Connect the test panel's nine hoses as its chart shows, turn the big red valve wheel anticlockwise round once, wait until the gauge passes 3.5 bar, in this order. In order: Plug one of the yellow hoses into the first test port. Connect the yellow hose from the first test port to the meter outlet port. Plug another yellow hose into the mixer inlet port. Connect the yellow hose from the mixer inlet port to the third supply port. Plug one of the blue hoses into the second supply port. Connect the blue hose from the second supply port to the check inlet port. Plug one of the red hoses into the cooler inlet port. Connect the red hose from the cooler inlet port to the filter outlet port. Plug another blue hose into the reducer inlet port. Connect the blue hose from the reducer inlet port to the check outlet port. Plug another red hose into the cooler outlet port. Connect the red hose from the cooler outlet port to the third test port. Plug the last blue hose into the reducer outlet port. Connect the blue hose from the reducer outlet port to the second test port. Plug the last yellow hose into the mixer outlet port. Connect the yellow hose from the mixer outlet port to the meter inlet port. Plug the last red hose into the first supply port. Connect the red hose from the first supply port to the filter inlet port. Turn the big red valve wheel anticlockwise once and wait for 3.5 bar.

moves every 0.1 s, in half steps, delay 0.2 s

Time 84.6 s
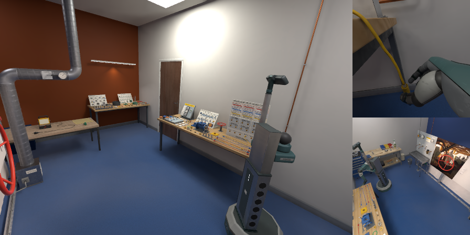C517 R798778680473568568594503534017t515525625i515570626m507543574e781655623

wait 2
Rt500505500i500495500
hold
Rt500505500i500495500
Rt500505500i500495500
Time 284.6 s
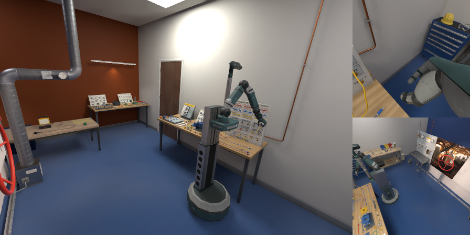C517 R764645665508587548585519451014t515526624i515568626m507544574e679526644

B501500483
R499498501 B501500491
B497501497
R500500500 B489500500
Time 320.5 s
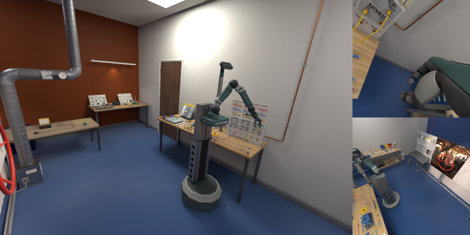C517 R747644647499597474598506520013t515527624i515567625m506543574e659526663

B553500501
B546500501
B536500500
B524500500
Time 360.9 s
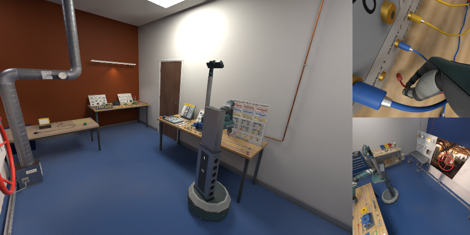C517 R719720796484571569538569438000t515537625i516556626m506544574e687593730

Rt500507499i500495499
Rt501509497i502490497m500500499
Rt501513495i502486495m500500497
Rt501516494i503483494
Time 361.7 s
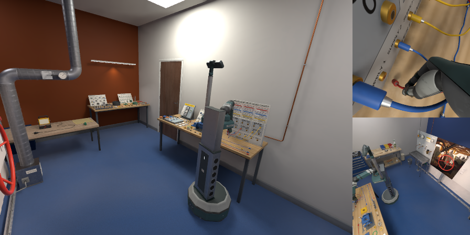C517 R719720796484571569538569438000t515538626i517552626m506544571e687593730

Rm500500497
Rm500500497
Rm500500497
Rm500500497
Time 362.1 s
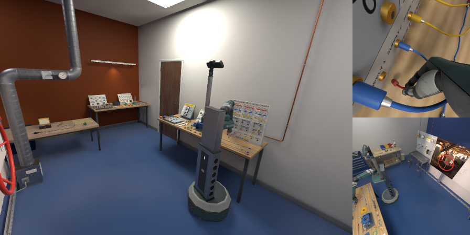C517 R719720796484571569538569438000t515538626i517552626m506544567e687593730

R503496494
R505490486500502500500m500501498
R511478477500504500500
R515468470500504500500
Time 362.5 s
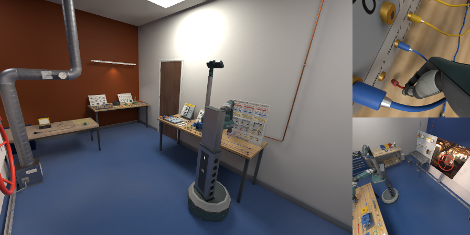C517 R720720796484571569538569438000t515538626i517552626m506544564e687593730

R512454464501500499500
R506434465501496496500
R499420469501490496500
R491416475503484494500
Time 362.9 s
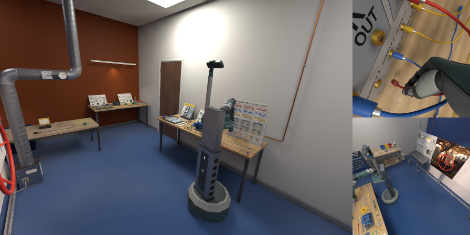C517 R722713789486570570537569438000t515538626i517552626m506545563e689584727

R483416480503478491500
R477418486503470489500
R474430492503464486500
R472448500504458484500
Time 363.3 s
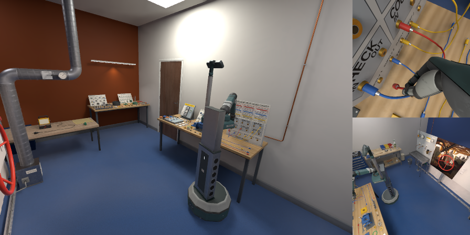C517 R721695784482570569547568444000t515538626i517552626m506545563e687566721

R468460505504456482500
R466464506504456482500
R466468506502456480500
R465476505502458480500
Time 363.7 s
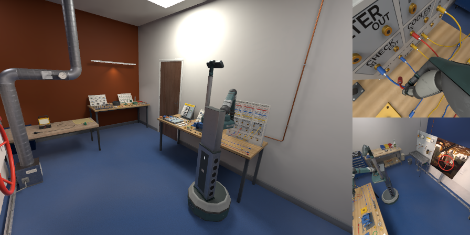C517 R714682783470571564570562464000t515538626i517552626m506545563e682554717

R462488505504458479500
R456502505504456479500
R455514504502458477500
R453518502501458479500
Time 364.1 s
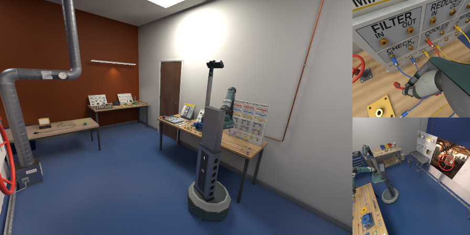C517 R707677783462575554586550491000t516538626i517552626m506545563e678549715

R452520504502458477500
R452520504502458477500
R451522502502460477500
R449524501504460476500
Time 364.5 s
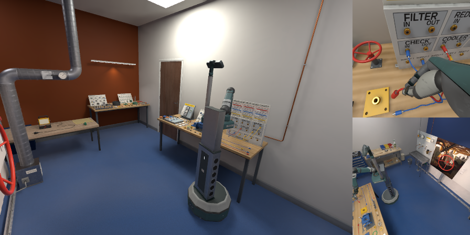C517 R697681783460581543592534521000t516538626i517552626m506545563e675551718

R448538502504460476500
R448558499502464480500
R450570499503470483500
R453572499504472484500
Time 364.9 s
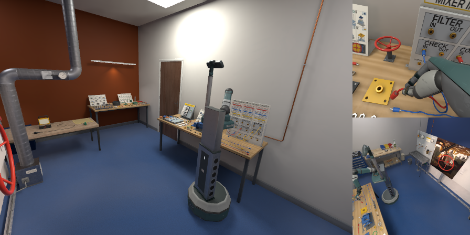C517 R686688783464587532585517549000t516538626i517552626m506545563e672555723

R459566496503476486500
R467554496501482490500
R474540498501486493500
R482528499503490494500
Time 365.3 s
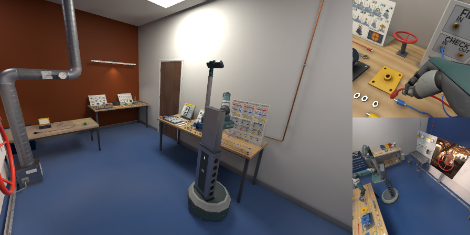C517 R677703782469591526574506567000t516538626i517552626m506545563e669568731

R490516499501494496500
R494506500
hold
hold
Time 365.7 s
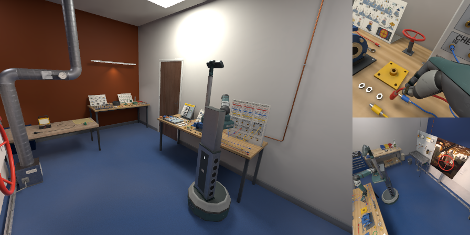C517 R673710782471593525569502573000t516538626i517552626m506545563e667575734

hold
hold
R503508497
R504518493500502500500
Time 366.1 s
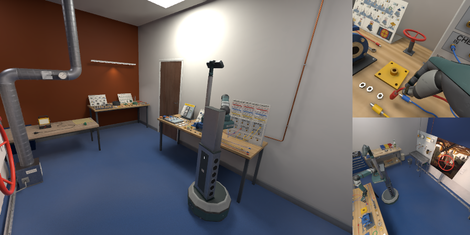C517 R673710782471593525569502573000t516538626i517552626m506545563e667575734

R507528490
R510532487500504500500
R512534481500504500500
R517534477500504500500
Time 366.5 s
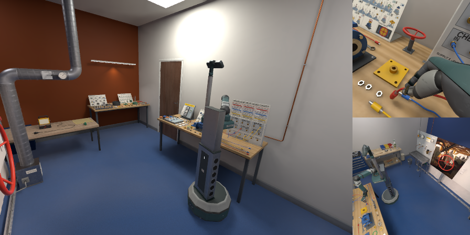C517 R673714781471593525569502572000t516538626i517552626m506545563e668578735

R518534476500506500500
R517534474500506500500
R518534473500506500500
R519532474501506499500
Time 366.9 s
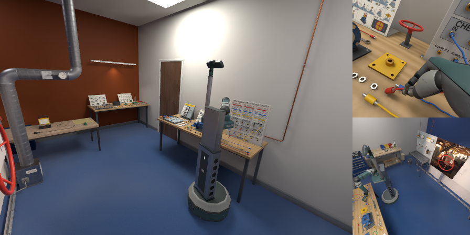C517 R677722776472592526572502569000t516538626i517552626m506545563e672587736

R519532474500506500500
R518532476500506500500
R515528479500506500500
R514522483
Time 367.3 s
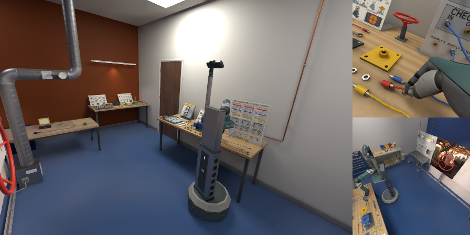C517 R680729771473592527575502566000t516538626i517552626m506545563e675593735

R510516487500502500500
R508512491500502500500
hold
hold
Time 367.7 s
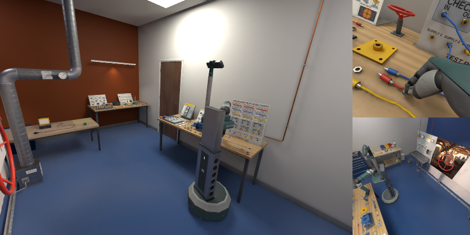C517 R683734767474592528577502564000t516538626i517552626m506545563e678598735

hold
hold
Rt501514495i502488496m500500501
Rt500504498i500499499m500499505
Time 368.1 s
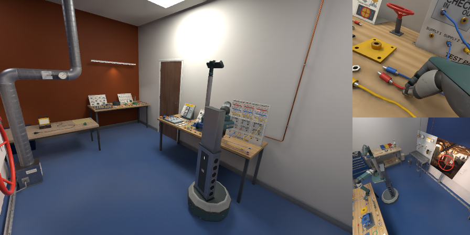C517 R684735767474592528577502564000t516538626i517552626m506545563e678599735

Rt499493499i498511500m500499509
Rt499489499i497518501m500501508
Rt500489499i498517499m500500506
Rt500493500i499509499m500499504
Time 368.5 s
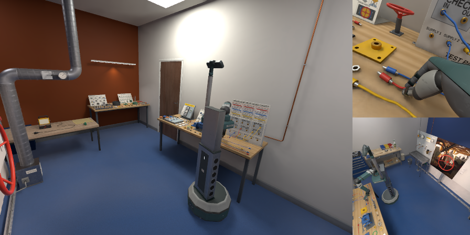C517 R684735767474592528577502564000t515535625i516556626m506544569e678599735

Ri500501499
hold
Rt500501500
hold
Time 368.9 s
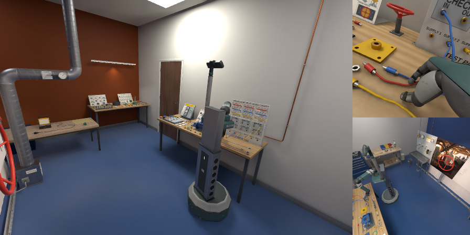C517 R684735767475593528577502564015t515526625i515568625m507543574e678599735

R501496499
R501490499
R500482500
R500472500
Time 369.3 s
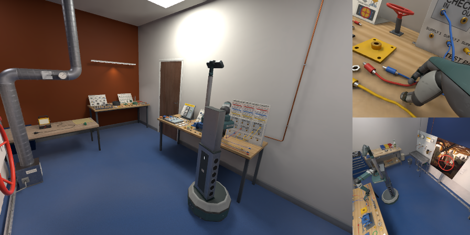C517 R684734767475593528577502564013t515527625i515567625m507543574e678598734

R500460500
R500450500
R500434500
R499414499
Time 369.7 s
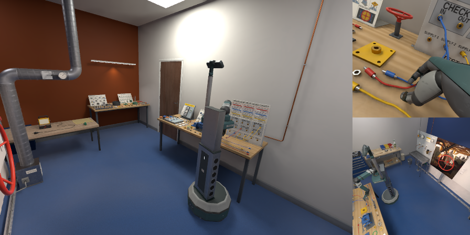C517 R684728767475593528577502563013t515527625i515567625m507543574e678592734

R486422503506502503500
R463452509516506510500
R442490517523510517500
R425524523530514524500
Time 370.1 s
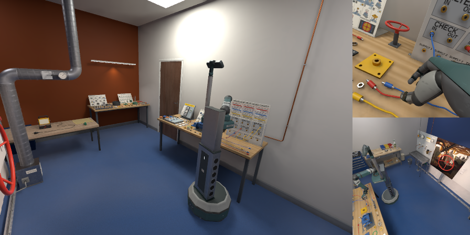C517 R683712767474592530578501563013t515527625i515567625m507543574e677577731

R432546518530512524500
R459558511519506515500
R483556503
R494542500
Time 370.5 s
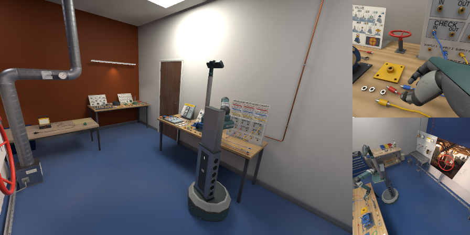C517 R669714771465579550583501556013t515527625i515567625m507543574e668587737

R499524499
hold
hold
hold
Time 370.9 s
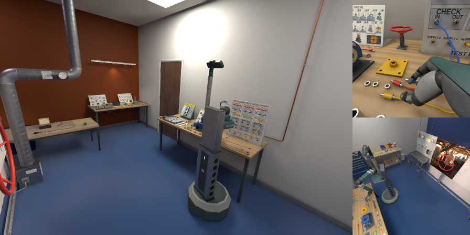C517 R667724772463577552583502556013t515527625i515567625m507543574e667597738

hold
R500506508504502501500
R502512518506502503500
R502518527506502503500
R502520532507504504500
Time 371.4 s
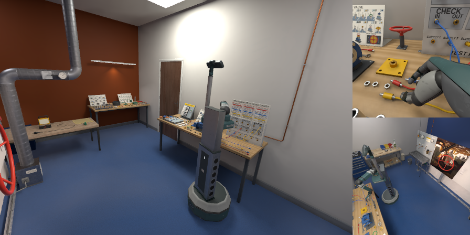C517 R667725773463576554583502555013t515527625i515567625m507543574e667600739

R502522535509504506500
R502524538510504507500
R502526538510504507500
R503526534509504506500
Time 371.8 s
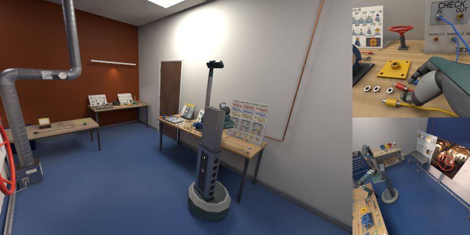C517 R667728780462572558584502554013t515527625i515567625m507543574e666604739

R503526523506502503500
R503526511
R503520503
R503514500
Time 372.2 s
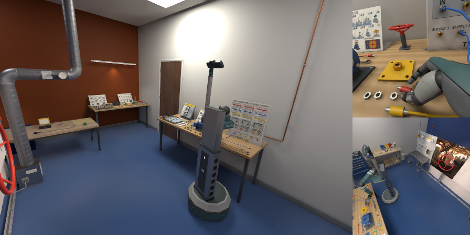C517 R667734787460567563586502552013t515527625i515567625m507543574e665613738

hold
Rm500501500
hold
hold
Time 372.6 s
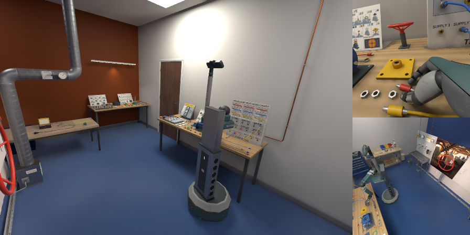C517 R667737788461567563586501552013t515527625i515567625m506543574e665616738

hold
R497504497
hold
Rt500506500i500495500
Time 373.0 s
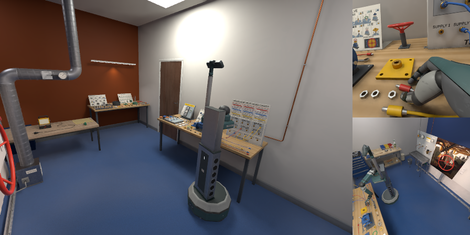C517 R668737788461567563585501552013t515527625i515567625m506544574e665616738

R497502497500502503500
R497500497i500495500
Rt500505500i501495500
Rt500505500i501495500
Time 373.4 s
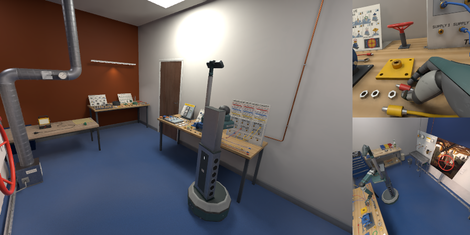C517 R668737788461566564586501552007t515532625i515563625m506544574e665616738

Rt500501500i500499500
Rt501507498i501493498m500500499
Rt501514495i502486495m500500497
R499498499t502520492i503481492
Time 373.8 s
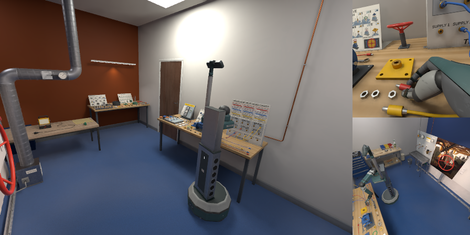C517 R668737788461566564586502551004t515534625i516561626m506544574e665616738

R499494499m500500497
R499486501t502517494i503483494m500500497
R499476501t501511497i502489497m500500497
R499468499t501509498i501492498m500500497
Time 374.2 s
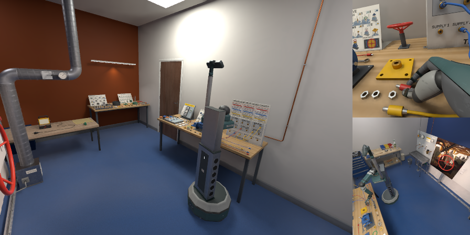C517 R667736788460566564586502551001t515535624i516559625m506544571e665615738

R500462500m500500497
R500468500i501491497m500500497
Rm500500497
hold
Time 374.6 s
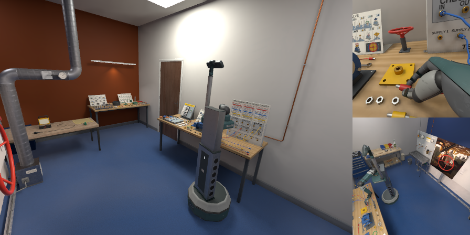C517 R668728788460566564586502551002t515535625i516560626m506544567e665607739

Rm500500497
hold
R499500499499498499500
R500504497494496494500
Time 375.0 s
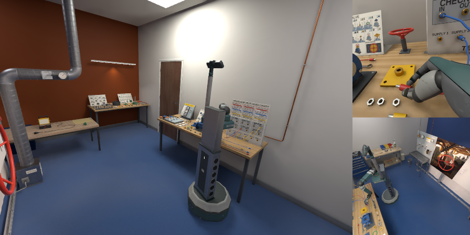C517 R667728788460566564586502551002t515535625i516560625m506545564e665607739

R501508499489492492500
R503512497483490489500
R503514497481488488500
R503514497480486486500
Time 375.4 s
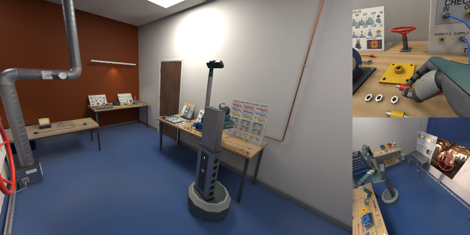C517 R667729787461572558584501555002t515535625i516560625m507544563e665606739

R503516497481486488500
R503518497487490490500t501511497m500501499
R501518499491494494500t501510497
R500514500
